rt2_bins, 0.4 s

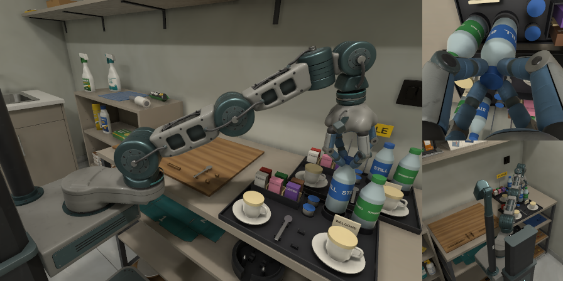R 476 -593 1059, 16 -20 -97, 77 64 0, 23, tips 0 -21 157, 21 0 157, 0 21 157, -23 0 157. Base. Camera -165 -596 1319, 75 54 -39, 59 -80 3

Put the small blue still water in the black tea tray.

0 127 126 115 128 128 128 242 128 127 129 128 128 129 128 128 128 128 128 129 128 128 128
